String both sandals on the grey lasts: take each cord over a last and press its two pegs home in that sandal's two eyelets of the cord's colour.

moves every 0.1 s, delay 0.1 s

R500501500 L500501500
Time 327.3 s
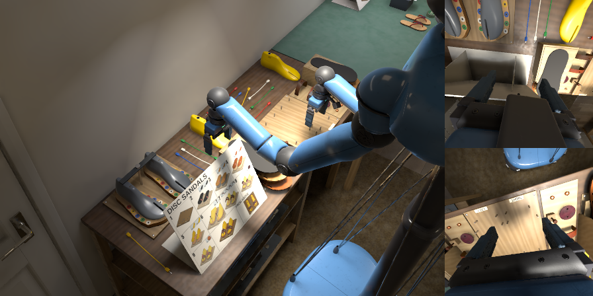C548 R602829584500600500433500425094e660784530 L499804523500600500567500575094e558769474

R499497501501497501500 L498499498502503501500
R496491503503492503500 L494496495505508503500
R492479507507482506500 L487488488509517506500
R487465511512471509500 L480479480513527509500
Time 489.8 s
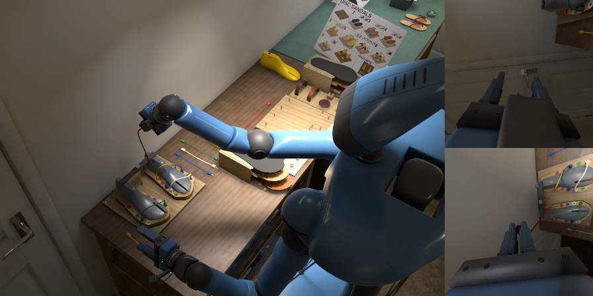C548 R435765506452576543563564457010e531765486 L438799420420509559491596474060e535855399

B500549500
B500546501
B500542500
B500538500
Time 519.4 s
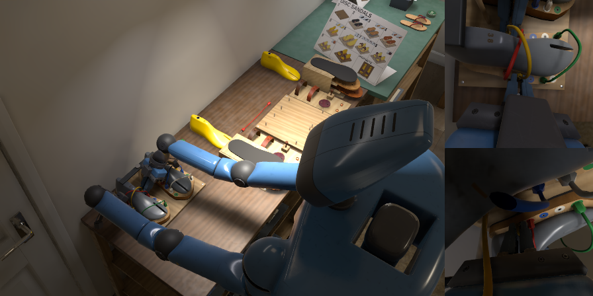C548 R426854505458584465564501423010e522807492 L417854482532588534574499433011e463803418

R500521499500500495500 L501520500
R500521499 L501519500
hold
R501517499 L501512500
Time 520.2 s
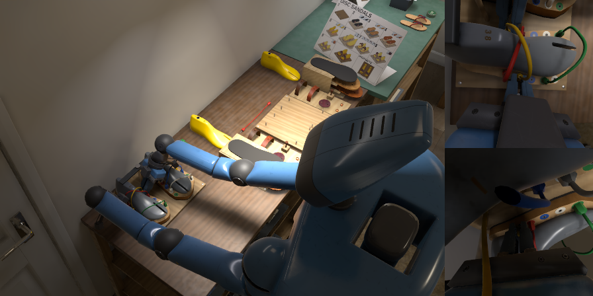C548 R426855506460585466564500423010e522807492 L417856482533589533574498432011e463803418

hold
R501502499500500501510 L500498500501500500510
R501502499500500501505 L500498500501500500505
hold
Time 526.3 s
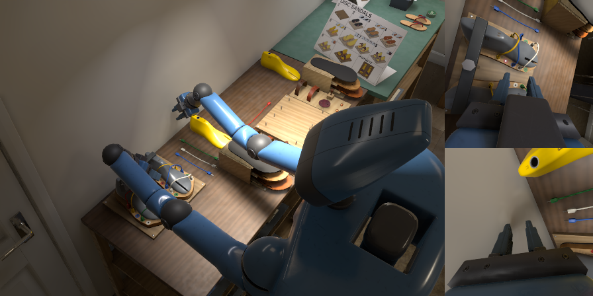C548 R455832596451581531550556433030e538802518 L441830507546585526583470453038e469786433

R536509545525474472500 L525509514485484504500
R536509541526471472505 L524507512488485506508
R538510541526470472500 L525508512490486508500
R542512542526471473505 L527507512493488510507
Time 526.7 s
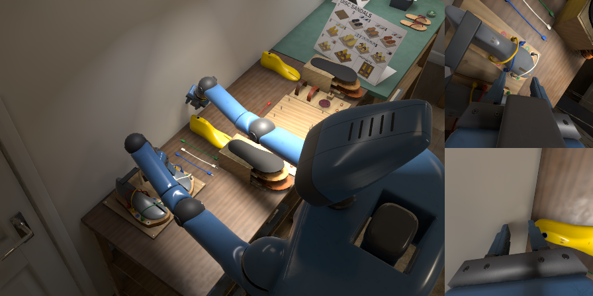C548 R471836616469583547588543482039e539788526 L451833513534592518593469481053e478792440

R546514542524476478500 L528505513497490511500
R551516540522483485500 L528503514501493511500
R555514536518492493500 L527502515505497510500
R559514530514500499500 L525502516508500508500
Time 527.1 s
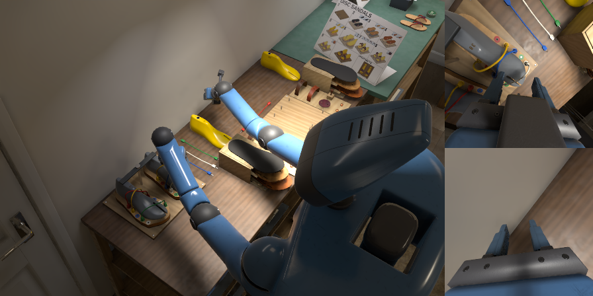C548 R492842634474571565596515522044e549800528 L464835519516597519599485495060e490804443

R561513523509508504500 L522503516510501505500
R563514517503514505500 L520505517510501503500
R564514513499518503500 L519508518510499502500
R564515510497522500500 L517510519509495501500
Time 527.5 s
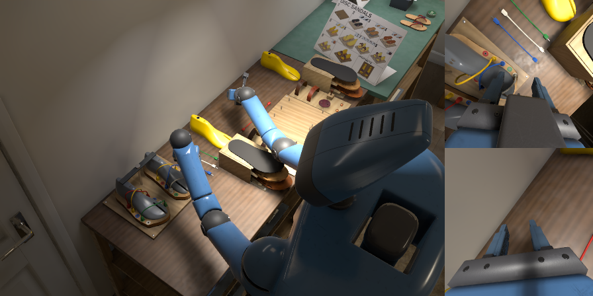C548 R520848644482563575598517510044e563816527 L473836527509594532600493493060e498813442

R565516507497525495500 L516511519508492502500
R564516504498525491500 L515511519507491503500
R555513501500522490500 L513511516506491503500
R544511500501517490500 L510509513505491503500
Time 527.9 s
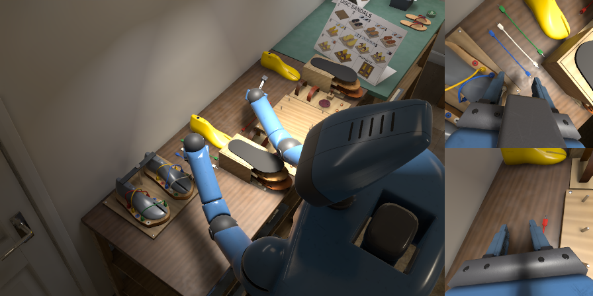C548 R547854647514566574596509474044e568817528 L480841535501590543600497504060e505819441

R528507499501511492500 L506506508503494502500
R515504499501506495500 L504504504502497501500
R507502499501503497500 L501502502
R504502499
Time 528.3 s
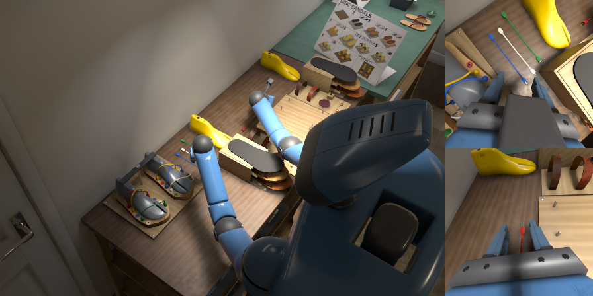C548 R559857647531562572592500461044e569816530 L483843539495588547599499512060e509821440

R501501499500501500500 L500501500500500501500
R501501500500501500500 L501501500
hold
hold
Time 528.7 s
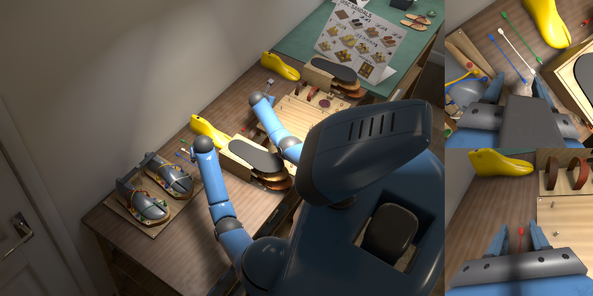C548 R559857647532562572591500459044e569816530 L483843539494588547599500512060e510821440

hold
R500501502500500500475
R501502504
R501504504
R501505502
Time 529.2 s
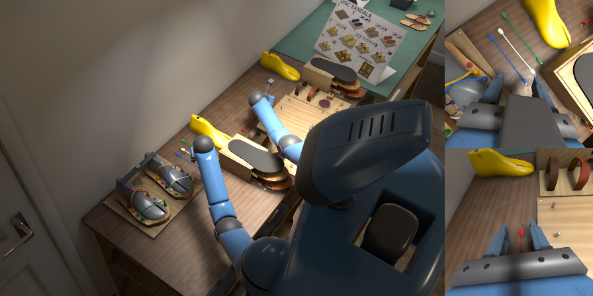C548 R559857647532562572591500459044e569814531 L483843539494588547599500512060e510821441

R501508501
R500511500
R500512500
R500511500
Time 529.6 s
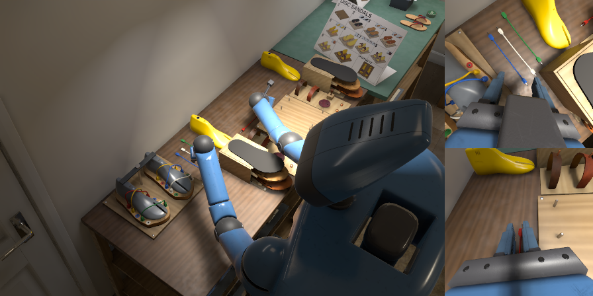C548 R560860648532562572591500459019e569812532 L483843539494588547599500512060e510821441

R500508500
R500505500500500500481
hold
R501501499
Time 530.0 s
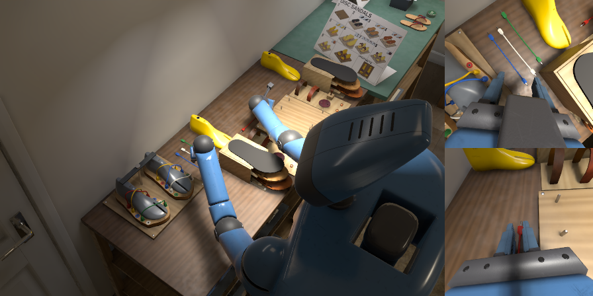C548 R560864648532562572591500459019e568810533 L483843539494588547599500512060e510821441

hold
hold
hold
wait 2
R500493499
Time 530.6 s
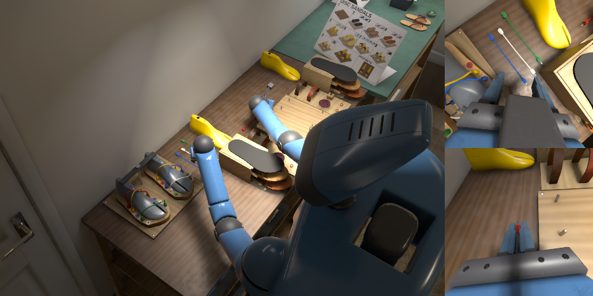C548 R560864648532562572591500459010e568811533 L483843539494588547599500512060e510821441

R498481497501503502500
R492466489503511512500
R485455479504519522500
R479448472505521528500
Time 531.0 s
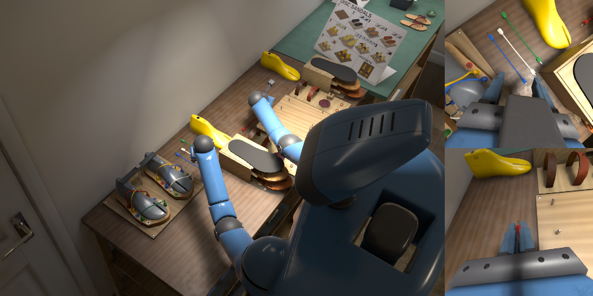C548 R559855646532563571588508453010e568815530 L483843539494588547599500512060e510821441

R476445469505519530500
R475446467504516529500
R474446466503512528500 L500501500
R472449465503508527500
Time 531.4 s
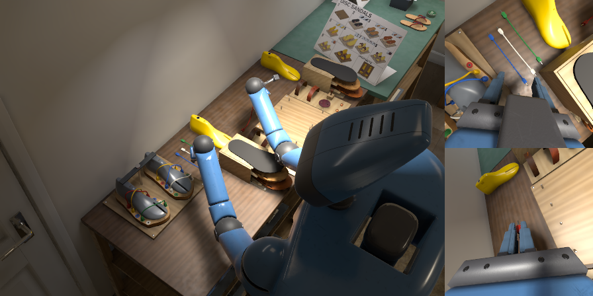C548 R549832633522570567560545434010e566820525 L483843539494588547599500512060e510821441

R469451465503505525500
R467453464503502523500
R464454463503498522500
R460459462502492520500
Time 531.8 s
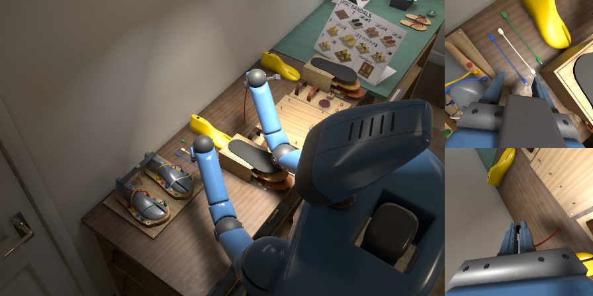C548 R536810617500572570533566432010e563821523 L483843539494588547599500512060e509821441

R457465461501487516500
R454473459500480512500 L500501500500499499500
R450481457500472508500
R448492456500463503500
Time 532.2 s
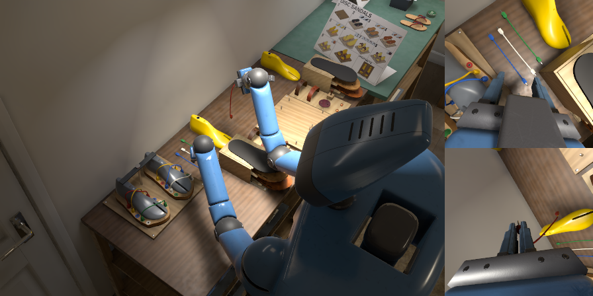C548 R517794600470567568529574439010e558821521 L483843539494588547599500513060e509821441

R448501455500457499500
R450509456502453498500 L500500500
R453514458504453500500
R460515463504458502500
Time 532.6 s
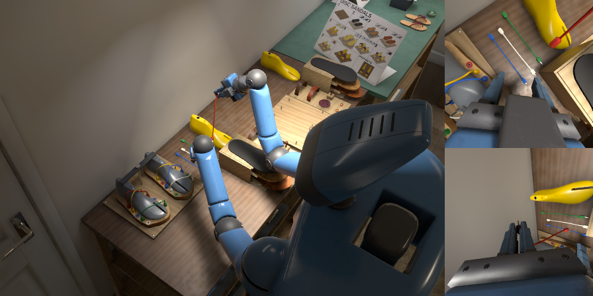C548 R495793580436567539558575467010e557821520 L483843539494588547599499513060e509821441

R469514470504466503500
R479510480503477503500 L500501499
R488506489501487503500
R495503494500494502500
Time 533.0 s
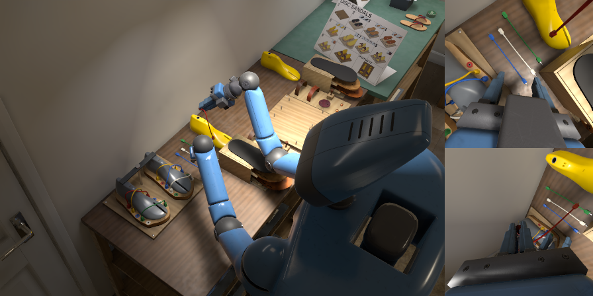C548 R482799567423563506563577503010e556822519 L482843539494588547599499513060e509821441

R498502497500497501500
hold
L500501500
hold
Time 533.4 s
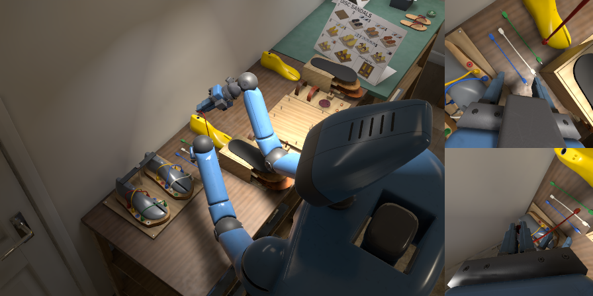C548 R480799565421562501561579508010e556822519 L482843539494588547599499513060e509821441

R500501500
hold
hold
hold
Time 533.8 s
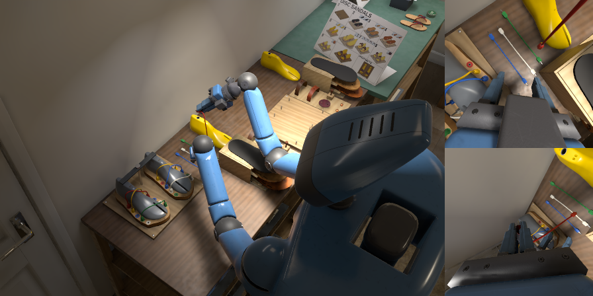C548 R480799566421562501561579507010e556822519 L482843539494588547599499513060e509821441

hold
hold
hold
hold
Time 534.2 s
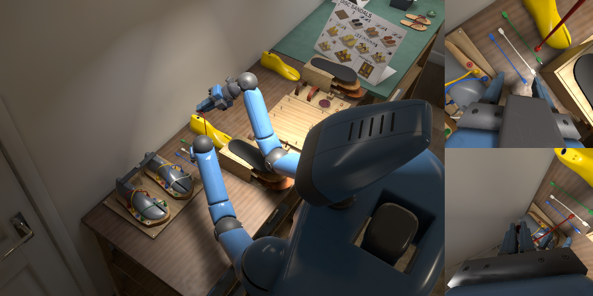C548 R480800566421562501561579507010e556822519 L482843539494588547599499513060e509821441

hold
hold
hold
hold
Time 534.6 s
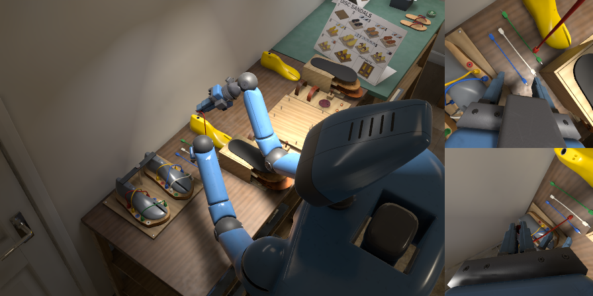C548 R480800566421562501561579507010e556822519 L482843539494588547599499513060e509821441

hold
hold
hold
hold
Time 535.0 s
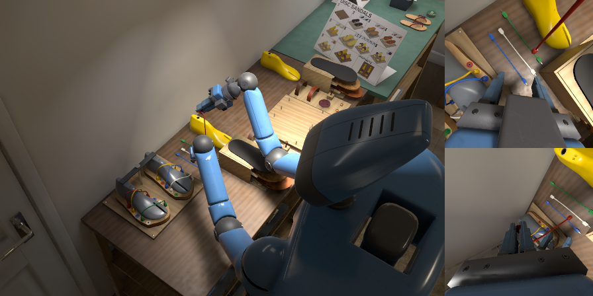C548 R480799566421562501561579507010e556822519 L482843539494588547599499513060e509821441

hold
hold
hold
L507503508501493501490
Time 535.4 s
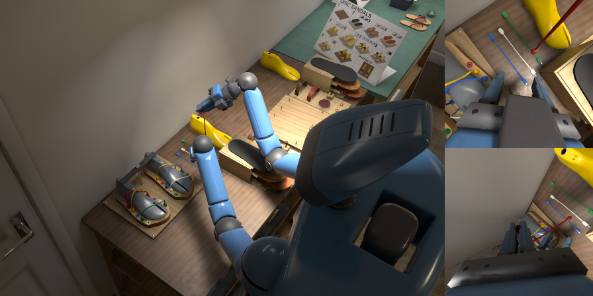C548 R480799566421562501561579507010e556822519 L482843539494588547599499513060e509821441

L513506516501485501476
L513508524501482500500
L510507529501482500468
L505505529501486501500
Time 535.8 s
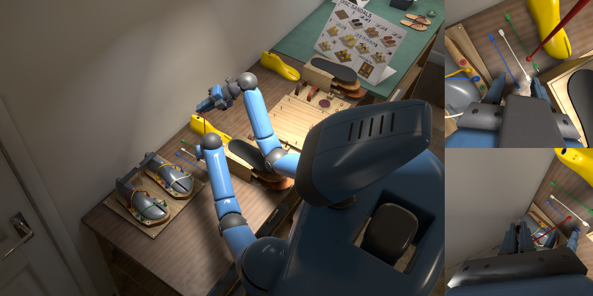C548 R480799565421562501562578507010e556822519 L486845545486587546595500531047e514818444

L501504524501490501500
L499503514501495500500
L499501505
L499500501
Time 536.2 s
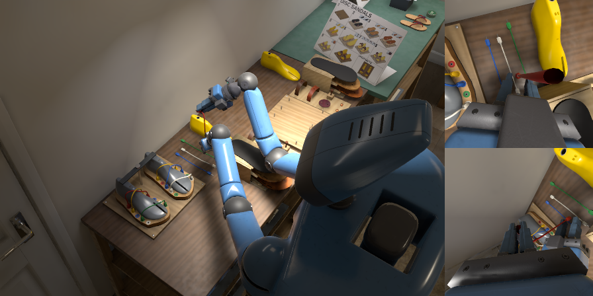C548 R480800566421562501561579507010e556822519 L488846555478587544589500545028e516806452

L499500500500500500500
L500501500
hold
hold
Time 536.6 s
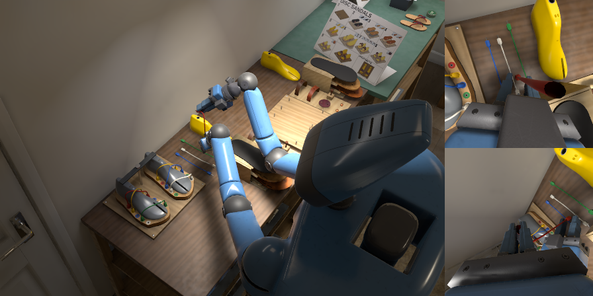C548 R480799566421562501561579507010e556822519 L487846556478587544589500545028e516805452

hold
hold
L499501498
L498501497500500500472
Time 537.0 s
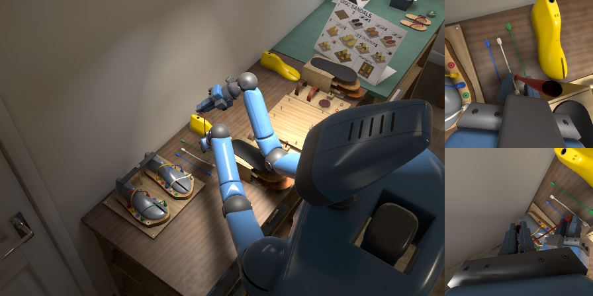C548 R480799566421562501561579507010e556822519 L487846556478587544589500545028e516805452

L498501498
hold
hold
hold
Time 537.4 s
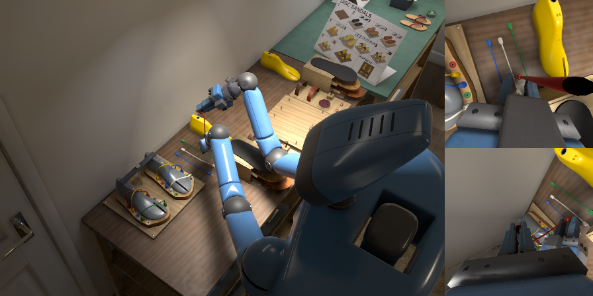C548 R480799566421562501561579507010e556822519 L487847555478587544589500545028e516807451

hold
hold
hold
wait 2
R496506497495500498500 L497496495497505498500
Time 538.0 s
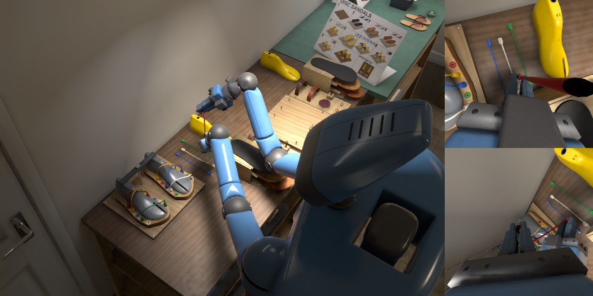C548 R480799566421562501561579507010e556822519 L487846555478587544589500545011e516806451

R492514494489501495500 L493490489494511496500
R485524489481502491500 L486480480492522494500
R479533484473503487500 L481473471491532491500
R475539481469505483500 L476469464494540490500
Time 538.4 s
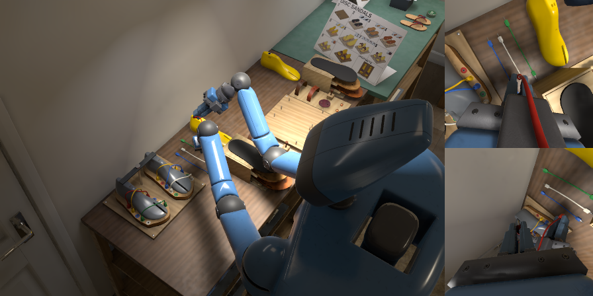C548 R475807562428568488569572489010e554820519 L483840549494592539597497522011e510805451

R473542479468508481500 L471469460499544491500
R473545478469511480500 L463477457506544493500
R474546477471512480500 L457487456510540494500
R477542478477512482500 L452504460511529497500
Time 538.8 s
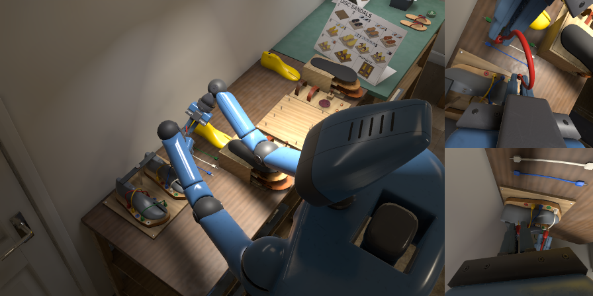C548 R463826553446574461581535453010e545812519 L468828531528590534591487460011e492800446

R480538481483511484500 L449519466510518501500
R484532484489509488500 L451532472507507504500
R487526487493507492500 L456538478504500505500
R488524488496505495500 L470538487502497505500
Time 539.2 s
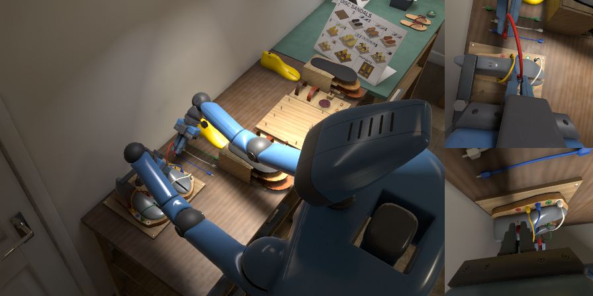C548 R455841545455575451577504436010e538804517 L447837517535586538579495439011e479802436

R489523489498503497500 L484534495
R493519492 L496524502
R496512495 L502513505500499501500
R498507497 L503506504
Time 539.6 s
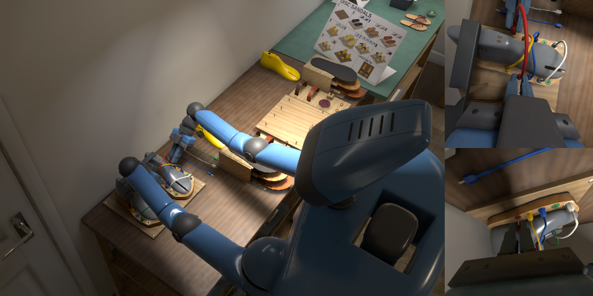C548 R451850540457575450574499433010e535802515 L441850515531586540581498441011e476804433

R499504499 L502503502
hold
L501501500
hold
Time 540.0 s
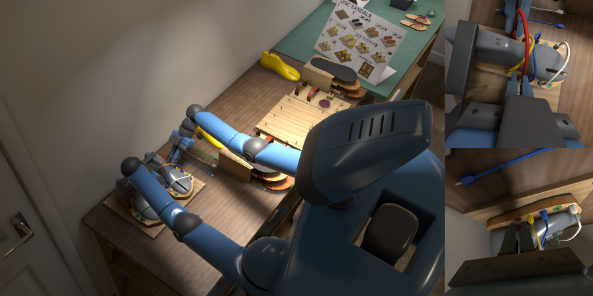C548 R450851540456575450574499433010e535802515 L441851516530586540581499442011e477804433

hold
hold
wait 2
R500501499498500501500 L501502501500500499500
R499502498497500502500 L501503501
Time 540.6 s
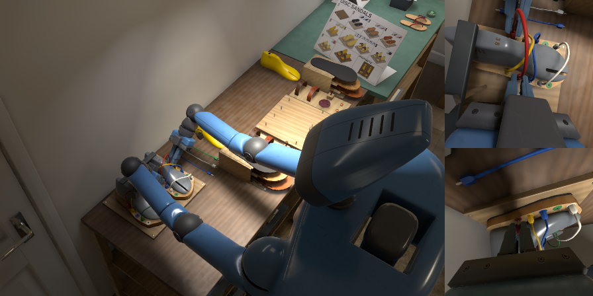C548 R450851540456575450574499433010e535802515 L442851516531586540581498442011e477804433

R500503499 L501504501
R500505500 L500506500
R500506500 L500506500
R500506500 L500505500
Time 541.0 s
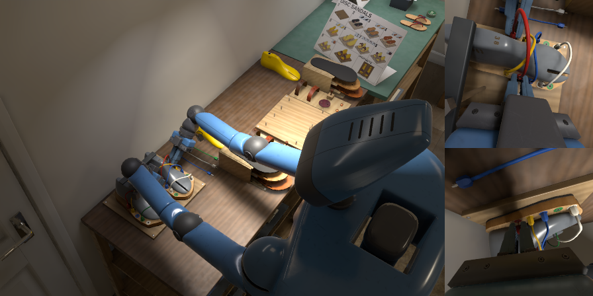C548 R450853540455573448574498433010e535801515 L442853517531586540581498442011e477803433

L500505500
hold
hold
R500510499502500497500 L501510500498500500500
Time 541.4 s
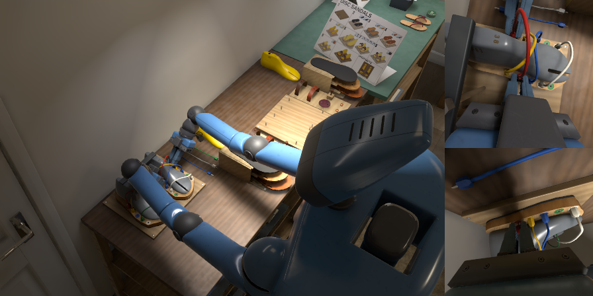C548 R450853540455573448574499433010e534801516 L442853517531586541581498442011e477803433

R500516498503500495500 L501516500497500500500
R501517497503500495500 L501517500497500500500
R503518497 L501518499497500500500
L501516499
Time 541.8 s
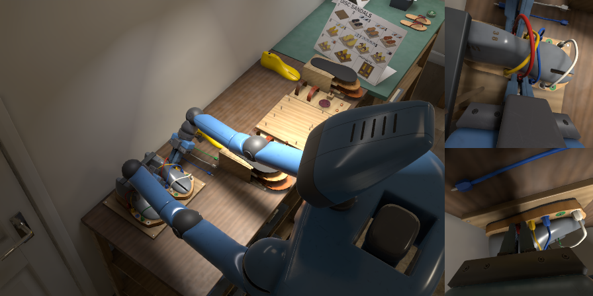C548 R450855539457576452574499432010e533800515 L442856517531587539581498442011e476800434

R503517497 L501516499497500500500
R503517497499499496500
R503516497 L501514500
R502510499499499498500 L500508500498500500500
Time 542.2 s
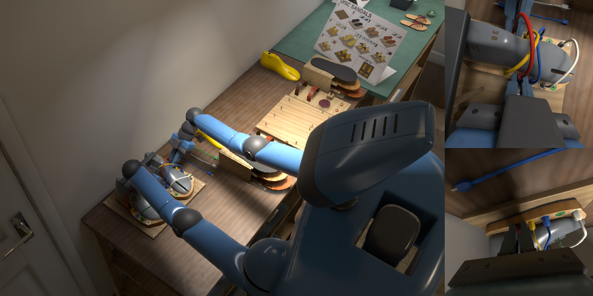C548 R450855539457576452574499432010e533799515 L442856517531587539581498442011e476799435

R501503500499499499500 L500501499500500500500
R500502500500499500500 L501499499
hold
hold
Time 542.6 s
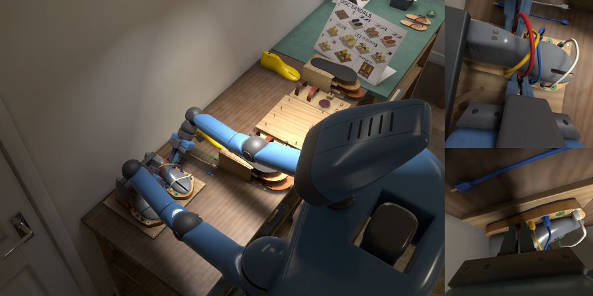C548 R450855539457575450574498433010e534801515 L442856517531587539581498442011e477803434

R501502500500500500510 L501499499500500500510
R501502500500500500504 L501499499500500500505
hold
hold
